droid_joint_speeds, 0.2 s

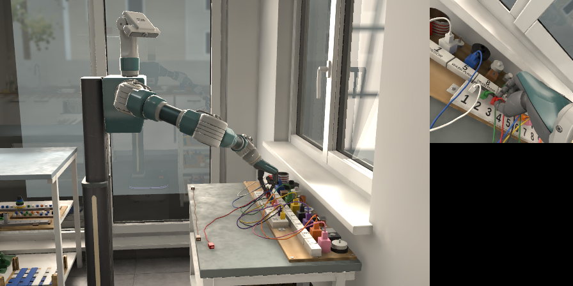R joints 72 35 -100 93 31 -58 81, 612 -76 879, 5 0 -100, 100 -1 5, 2, tips 15 33 124, 16 57 125, 6 44 74, -10 40 66, -22 39 60. Torso joints 767. Base. Camera 187 -1806 1434, 11 97 -20, 99 -11 1

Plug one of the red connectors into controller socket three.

[-0.02, -0.01, 0.00, -0.02, -0.01, 0.01, 0.01, 1.00, 0.000, 0.006, 0.000, -0.004, 0.005, 0.002, 0.000, -0.005, 0.002, 0.000, 0.000, 0.000, -0.001, 0.000, -0.005, 0.000, 0.000, 0.000, 0.00]
